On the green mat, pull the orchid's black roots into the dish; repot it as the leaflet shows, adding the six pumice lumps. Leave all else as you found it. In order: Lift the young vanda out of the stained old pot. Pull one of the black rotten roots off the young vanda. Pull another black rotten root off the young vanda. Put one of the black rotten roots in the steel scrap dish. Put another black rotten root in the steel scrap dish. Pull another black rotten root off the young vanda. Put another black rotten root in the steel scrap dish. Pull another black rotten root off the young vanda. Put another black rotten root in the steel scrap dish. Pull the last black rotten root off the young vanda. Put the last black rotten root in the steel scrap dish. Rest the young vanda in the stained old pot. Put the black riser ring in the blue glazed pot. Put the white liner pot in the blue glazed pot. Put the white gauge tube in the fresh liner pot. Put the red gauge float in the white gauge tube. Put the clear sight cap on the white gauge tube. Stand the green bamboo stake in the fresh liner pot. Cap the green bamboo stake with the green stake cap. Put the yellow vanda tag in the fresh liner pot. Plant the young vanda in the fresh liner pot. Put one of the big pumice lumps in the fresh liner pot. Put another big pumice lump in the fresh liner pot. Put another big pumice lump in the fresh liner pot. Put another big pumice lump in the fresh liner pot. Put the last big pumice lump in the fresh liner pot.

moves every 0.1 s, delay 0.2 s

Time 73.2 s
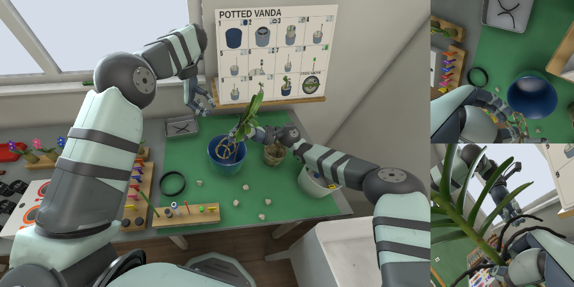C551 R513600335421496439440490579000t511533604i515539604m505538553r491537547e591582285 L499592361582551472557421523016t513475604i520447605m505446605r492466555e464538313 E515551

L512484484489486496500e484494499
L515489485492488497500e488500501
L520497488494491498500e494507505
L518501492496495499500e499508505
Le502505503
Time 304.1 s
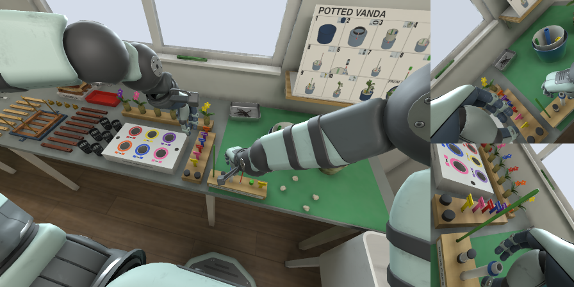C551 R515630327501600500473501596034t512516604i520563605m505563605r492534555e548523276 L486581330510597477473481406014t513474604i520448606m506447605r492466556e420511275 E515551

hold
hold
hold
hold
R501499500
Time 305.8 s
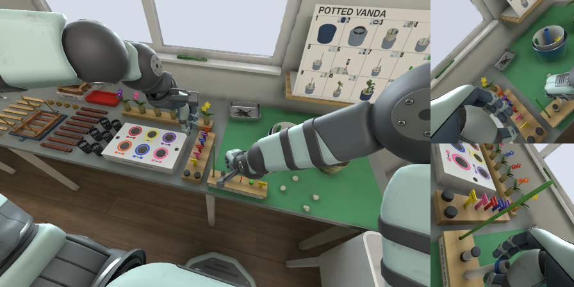C551 R515632327501600500473501596018t513523604i520554605m505554605r492534555e550524277 L486581330510597478473481406014t513474604i520448606m506447605r492466556e420511275 E515551

Rt500504500i500495500m500495500
Rt500504500i500495500m500495500
Rt500499500i500495500m500499500
Ri500495500
Rt500503499i499498499m500497498
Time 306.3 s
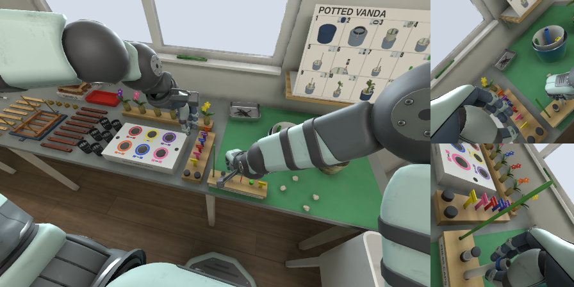C551 R515632327501600500473501596008t513526605i520547605m506548606r492534555e550524277 L486581330510597478473481406014t513474604i520448606m506447605r492466556e420511275 E515551

Rt500510498i499498499m500495498r500500499
Rt501511498m499495498r500500497
R500494498t501509498e505498500
R500484498t501509498i499496499m499494498e510493495
R501478499t501509497i499495498m500494497r500500498
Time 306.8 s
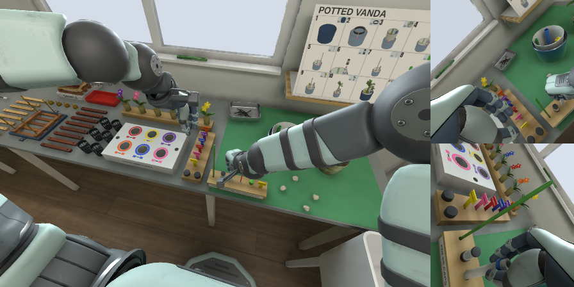C551 R515632327502600500473501596006t513527604i520546605m505547606r492534553e550523277 L486581330510597478473481406014t513474604i520448606m506447605r492466556e420511275 E515551

R501477499t500509497r500500498
R500483498r500500498
R500492498r500500498
hold
Rr500501498
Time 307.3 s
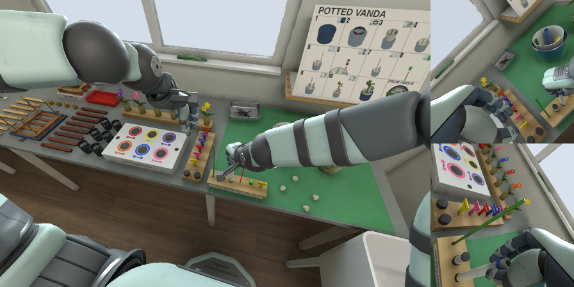C551 R515622327501600500473500596006t513527604i520545605m505546605r492534550e553518272 L486581330510597478473481406014t513474604i520448606m506447605r492466556e420511275 E515551

hold
R505494503500499500500 L506502504e504502510
R513485510 L515506515501501499500e509507525
R522479519500498500500r500501499 L523511526501502499500e515512537
R529477527500497500500 L529514533502503499500e523511538
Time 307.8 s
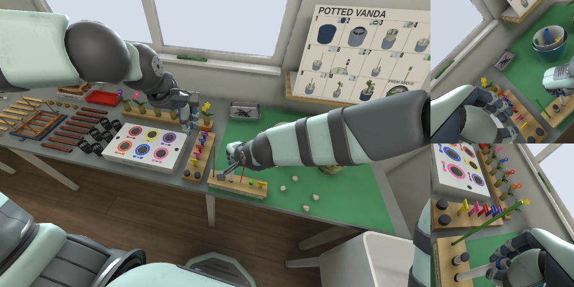C551 R517620329502600500472501596006t513527604i520545605m505546605r492535548e556518271 L488582332510597478473481406014t513474604i520448606m506447605r492466556e422512280 E515551

R533476530501497501500 L532515536502502498500
R534475529501497501500 L532515536502502498500
R533475529501497500500 L531515535502503498500
R532475529501497500500 L530514535502503498500
R533476530501497500500 L530515536502502498500
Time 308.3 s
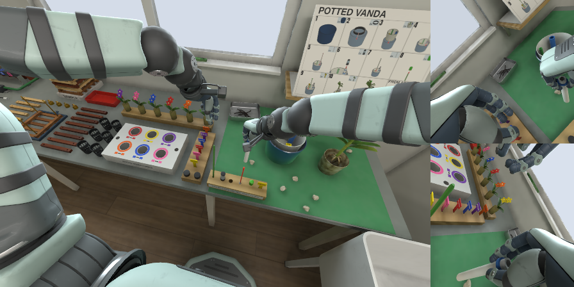C551 R532608344501600501467499594006t513527604i520545605m505546605r492536547e568517268 L503590350512597479468484407014t513474604i520448606m506447605r492466556e437518297 E515551

R533476531501497500500 L531515536502502498500
R535478529501497500500 L531515536502502498500
R538482527502496500500 L531515536503503498500
R542489523502495500500 L528513532
R545496519502495499500 L523511527502501498500
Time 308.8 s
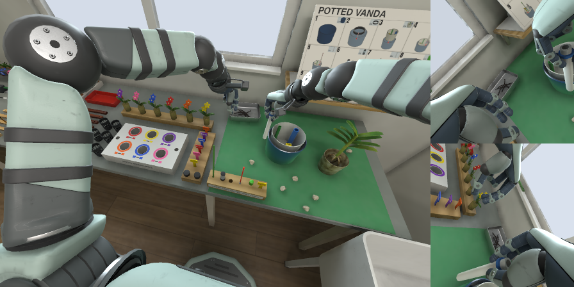C551 R552595361502600503461498592005t513528604i520545605m505546605r492536547e576522271 L520600371514597481464487408014t513474604i520448606m506447605r492466556e457530309 E515551

R547502515502494499500t501511497 L515506517502501498500
R547506511502493500500m500494497 L505502506501501499500
R541511508502495500500 L500499500
R529515505501497500500t501512496i498495498m499493497
R516514502501498500500t501514495i498494497
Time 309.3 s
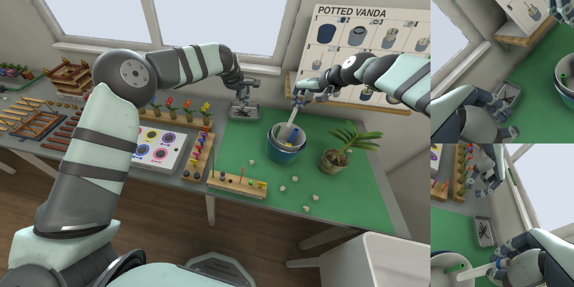C551 R577596370502600506451495587005t513528604i520545605m506547605r492536547e585534276 L529604381516597483461490409014t513474604i520448606m506447605r492466556e466538312 E515551

hold
R499500499
Rt500509498i499496499m500494498
Rt500508498
R499499499
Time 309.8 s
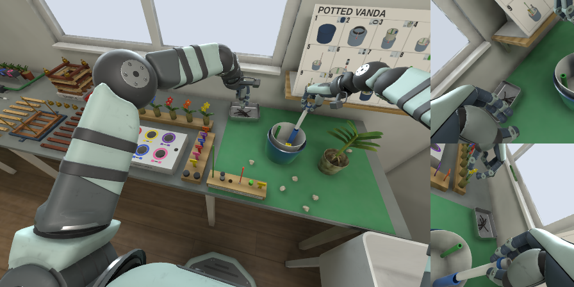C551 R584601372502600508449494586005t513529604i520546605m504546605r492536547e588538277 L529604381516597483461490409014t513474604i520448606m506447605r492466556e466538312 E515551

Rt500509497i499495498
L498500499
L497500499
hold
hold
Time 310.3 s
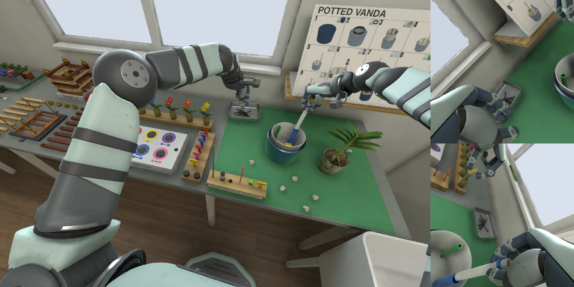C551 R584601372502600508449494586005t512528604i520545605m504546606r492536547e588538277 L529604381516597483461490409014t513474604i520448606m506447605r492466556e465538312 E515551

hold
R500504499500500498500
R501508500500500497500
R500509500
R499508499
R499505498
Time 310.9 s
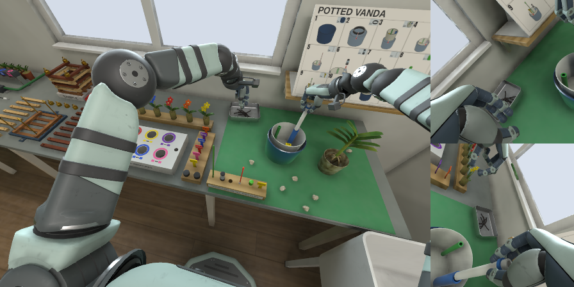C551 R584603372504600507449496586005t512528604i520545605m504546606r492536547e587539278 L529604381516597483461490408014t513474604i520448606m506447605r492466556e465538312 E515551

hold
hold
hold
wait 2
R498498499
hold
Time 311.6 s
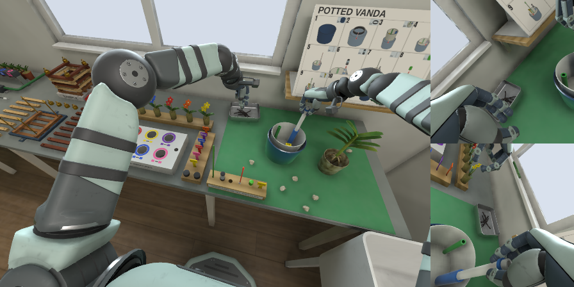C551 R584605372504600507449496586005t512528604i520545605m504546606r492536547e587539278 L529604381516597483461490409014t513474604i520448606m506447605r492466556e465538312 E515551

hold
R499499498
Ri499497499m500494496
R499500498
R499507498501500499500
R500515498
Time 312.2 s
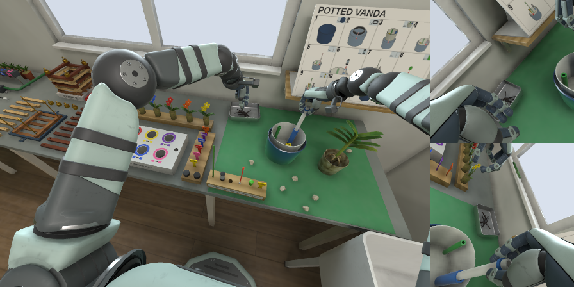C551 R584605372504600507449496586005t512528604i519546605m504546605r492536547e587539278 L529604381516597483461490409014t513474604i520448606m506447605r492466556e465538312 E515551

R500524498
R499529499
R499532499
R499530499t500510497i499496498
R499523499501499500500t500511497m500493497
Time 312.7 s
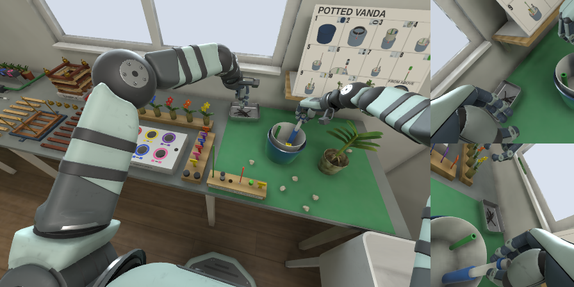C551 R584619372505600508449496586005t512528604i519546605m504546605r492536547e588545281 L529604381516597483461490408014t513474604i520448606m506447605r492466556e465538312 E515551

R499515499
R499507498
R499502498
hold
Rt500511496
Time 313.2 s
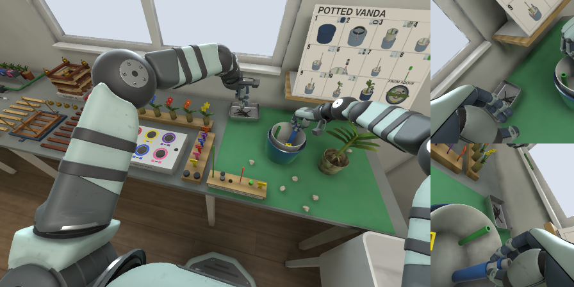C551 R584626372505599509448495585005t512528604i519546605m505546605r492536547e589549282 L529604381516597483461490409014t513474604i520448606m506447605r492466556e465538312 E515551

Ri500495498
Rt500512496m500492496
hold
R499500498
Rt501512496
Rt501513496
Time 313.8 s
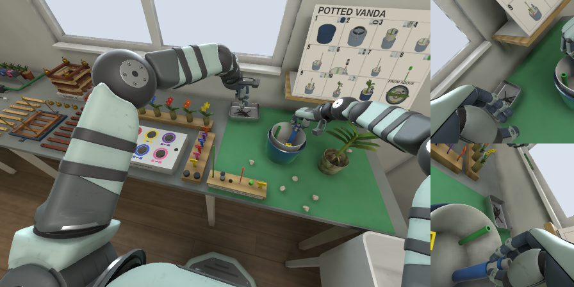C551 R584626372505599509448495585005t512528604i520545605m505546605r492536547e589549282 L529604381516597483461490408014t513474604i520448606m506447605r492466556e465538312 E515551

Rm500491496
hold
R499500499 Lt500501500i500498500
Lt500508502i499489502m499506495
Lt500521502i497476502m499515480
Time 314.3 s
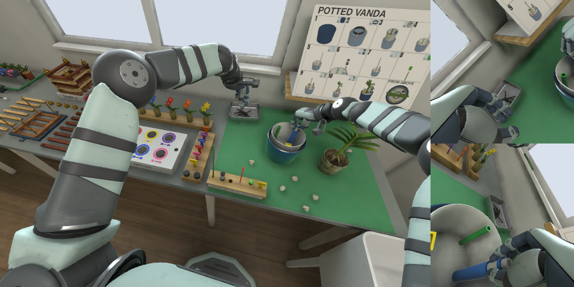C551 R584626372505599509448495585005t512528604i521545605m506546606r492536547e589549282 L529604381516597483461490409014t513474604i520448606m506447605r492466556e465538312 E515551

Lt500531500i494469499m499515467
Lt500529497i494474496m501510467
Li495485496m501501478
Lm501500489
Lm500500495
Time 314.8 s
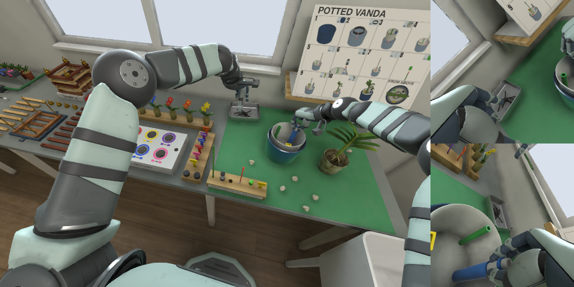C551 R584626372505599509448495585005t512528604i521545604m506546606r492536547e589549283 L529604381516597483461490409056t512507604i514414605m505464568r492466556e465538312 E515551

hold
Rt502514496i498496499m498491495
Le506500498
Le510496495
Le512494493
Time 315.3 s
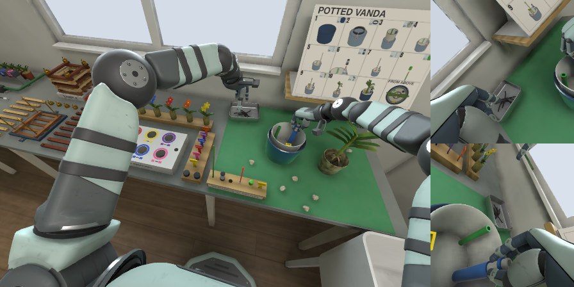C551 R584626372505599509448495585005t512529604i520546605m504546605r492536547e589549282 L529604381516597483461490409060t512510603i513411604m505464563r492466556e466537312 E515551

L498499498500499500500e513494493
L498499499e513497494
Le514499495
L498500499e515500495
L498500499500500501500e515502496
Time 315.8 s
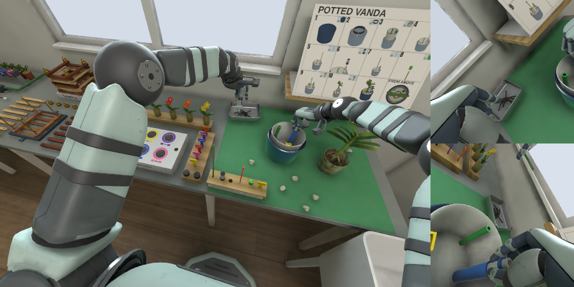C551 R584626372505599509448495585004t512529604i520546605m504546605r492536547e589549283 L529604381516597483461490408060t512510603i513411604m505464563r492466556e472533307 E515551

L498499499e515504497
Rt501508498i499496499m500495498 L501498496500499498500t500493501i500503501e513502495
Rt500501500i500499500m500499500 L507497486500496493500t500490498i499506501
R499499499t500499500i500501500m500501500 L513496476501494489500t500487494i500509499
R499499498 L517494469501493486500t500488489i500510494
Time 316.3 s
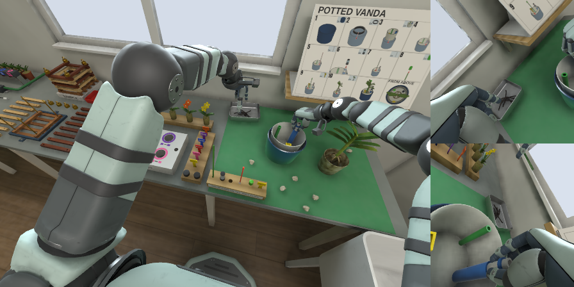C551 R584626372505599509448495585005t512528605i520546606m504546605r492536547e589549282 L530604379520596483463492407053t513505604i513414605m505464563r492466556e479530302 E515551

Rt500500499i500502500m500501500 L519494465501492484500t500489488i500510489
Rt500499500m500501500 L520494465501491484500t501489492i500509488
R499494499t500496500i500505500m500504500 L520495465501492484500t501489496i500509492
R499482499t500492500i500509500m500510499r500499503 L520495465501492484500t501490498i501510496
R499468499i500510500m501510500r500499504 L518495466501491484500t501490499i501510499
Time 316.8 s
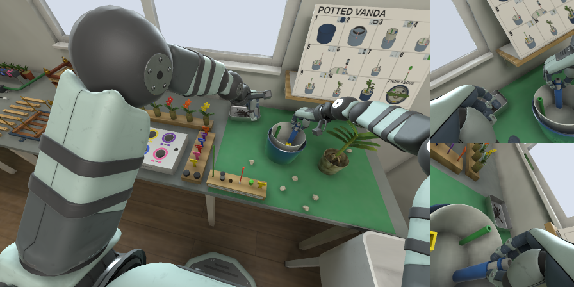C551 R584625372505600509448495585010t512526604i520549606m504549606r492536547e589549282 L542600361549587490476502403027t513487591i513431593m505464563r492466556e478519292 E515551

R499457498r500499504 L514497467501491484500t501492500i502510500
R499455498t500499500r500499505 L508500468501492484500t500499500i500501499
R499460499m501501500r500499504 L502504471501492484500t499503500i500502499m500500498r500500499
R498470499 L495508474500491484500t499507500i500502500m500500499r499500500
R498485499r500500502 L487512475500491484500t500502500i501504501r499500500
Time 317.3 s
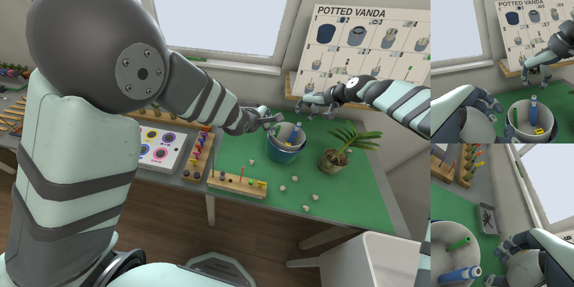C551 R584605372505599509448495585027t512519604i520559606m505559605r492534554e587539279 L549599344573568501494508401014t514479591i514440591m505464563r492466555e480515285 E515551

L479516477501491484500t501497500i501504501m500500501r500500501
R499499500 L472519480502491484500
L468521481501492484500t501495500i500501500
L468521482501493485500t500499499i500502499
L469520482501493485500t500497499i500505498m500500498r500500498e450556574
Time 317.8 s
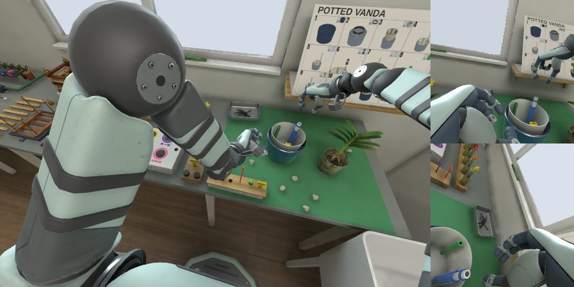C551 R584601372505600509448495585026t512520604i520559606m505559605r492534556e586538278 L537608332589543515513508401011t514478591i515445592m505464562r492466556e483521291 E515551

L466521483501492485500t500499500i499500500m500499500r500500499e452565564
L463523483501492485500i500501500e480560537
L465523480502492484500i500498501m500500501r500500501e501555521
L470522481502492484500i500499500e503556515
R501499497 L489517490501493488500e502544509
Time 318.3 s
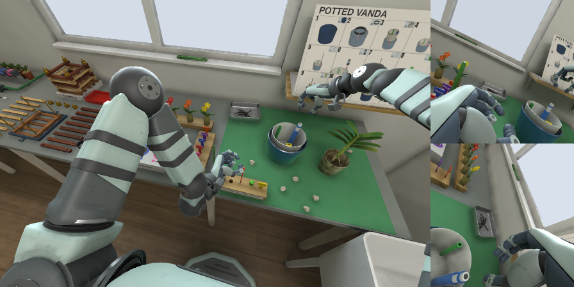C551 R584601372505599509448495585026t512520604i520559606m505559605r492534556e587537277 L519619323594516529529503404009t515476590i515446591m505463562r492466555e467552318 E515551

L507511501501496493500
L510505504501498496500
hold
L501499499500500500500
hold
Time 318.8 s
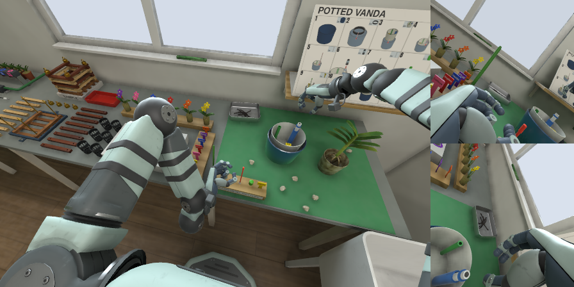C551 R584602372505599509448495585026t512520604i520559606m505559605r492534556e587537278 L518624322593503536536499407009t515476590i515445591m505464562r492466556e468566321 E515551

L499499499
hold
L503499501
L513499504501501500500
L519499507
L518499507
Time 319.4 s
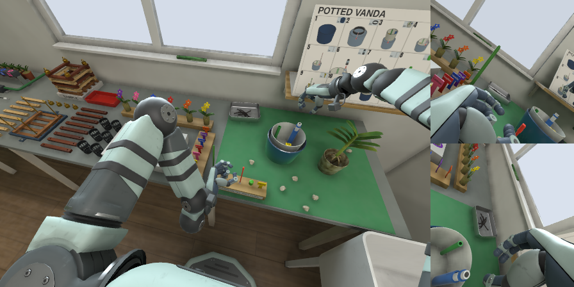C551 R584602372505599509448495585026t512520604i520559606m505559605r492534556e587537278 L520624323593504536536500407009t515476590i515445591m505464562r492466556e469565320 E515551

L513500504
L505500501
hold
L499499499
hold
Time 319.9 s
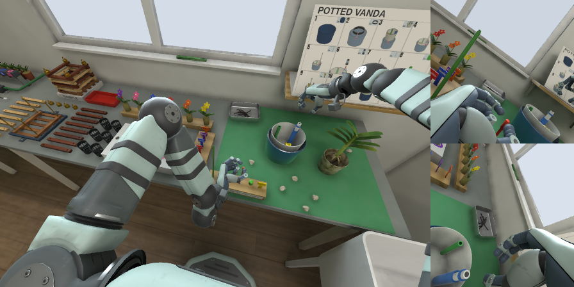C551 R584602372505599509448495585026t512520604i520559606m505559605r492534556e587537278 L527624326594504535535500406009t515476590i515445591m505464562r492466556e471565320 E515551

Lt500497500i500503500
Lt500495500i500505500
hold
Li501505500
Li501505500
Lt500499500i501505500
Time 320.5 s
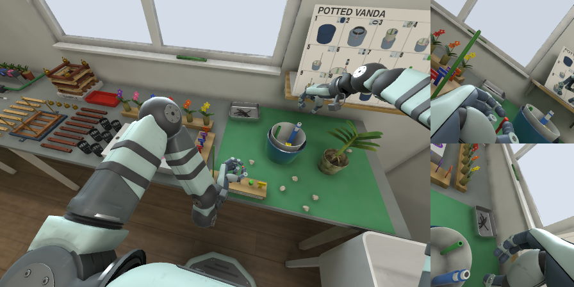C551 R584602372505599509448495585026t512520604i520559606m505559605r492534556e587537278 L527624326594504535535500406002t515472591i515450592m505464562r492466556e471565320 E515551

Lt500498500i500505500
Lt500496500i500505500
Lt500500499i500501499
Lt501498498i501503498m500500499r500500499
Lt501495497i501505496m500500497r500500497
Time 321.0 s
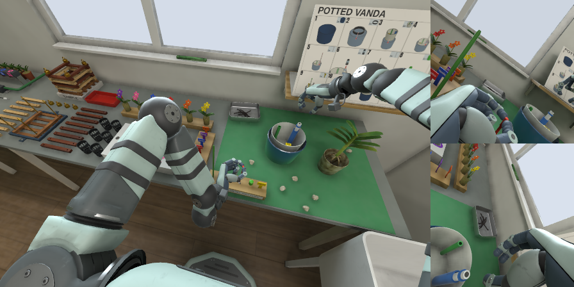C551 R584602372505599509448495585026t512520604i520559606m505559605r492534556e587537278 L527624326594504535535500406000t515470591i516455593m505464562r492466556e471565320 E515551

hold
L499495499t500494498m500500497
L499487499i501505498m500500497r500500498
L499485498r500500498
L499491499m500500497r500500498
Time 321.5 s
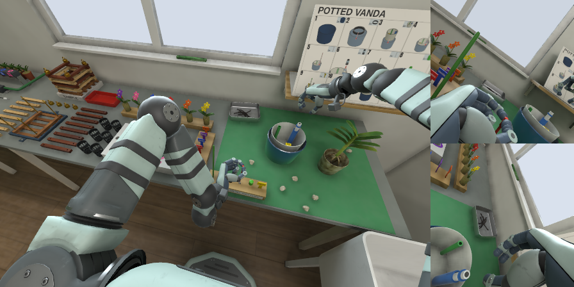C551 R584602372505599509448495585026t512520604i520559606m505559605r492534556e587537278 L527622325594504535535500406000t515470590i516456591m505464558r492466553e470563320 E515551

L500497499
Li501505497m500500497r500500498
hold
L499504499
L499512499m500499499r500499498
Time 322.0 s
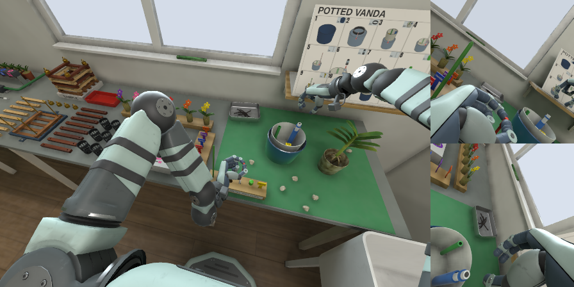C551 R584602372505599509448495585026t512520604i520559606m505559605r492534556e587537278 L527620325593504535535500406000t515470590i516456592m505464554r492466550e468561320 E515551

L499514500
L499508500
hold
Lm500499499r500499499
hold
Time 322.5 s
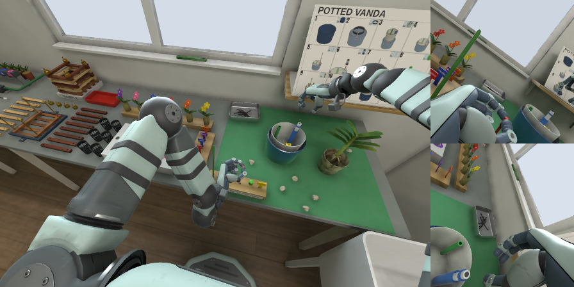C551 R584602372505599509448495585026t512520604i520559606m505559605r492534556e587537278 L527624326594504535535500406000t515470590i516456592m505462553r492464547e472564320 E515551

Lt500497499i500503498
Lt500499500i500501500m500501501r500501501
L498500499t500501500i500499500m500501501r500501501
hold
Lt500501499i500499499
Lt500501500i500499500
L496499497t500505500i500495500
L489498494t500508500i499491500m500501504r500501503
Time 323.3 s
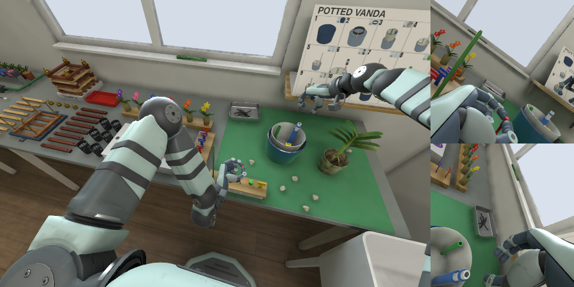C551 R584602372505599509448495585026t512520604i520559606m505559605r492534556e587537278 L526624326594504535535500406000t515471590i516454592m505463553r492465548e472564320 E515551

L483498493499500500500t500506500m500500505r500501505
L482499492t500502500m500500505
L486499493t500499500m500500505r500500504
L492499497m500500504r500500503e495502501
Le496501501
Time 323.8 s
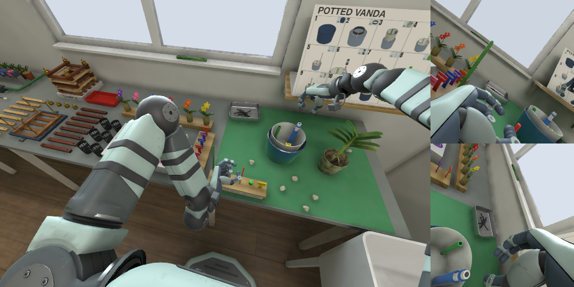C551 R584601372505599509448495585026t512520604i520559606m505559605r492534556e587537278 L520624323594504535535499406011t515477590i515445592m505463558r492466552e470564320 E515551

hold
Lm500500501r500500501
R501499495500501500500
R506498483499504502500
R511498470498507504500e518486478
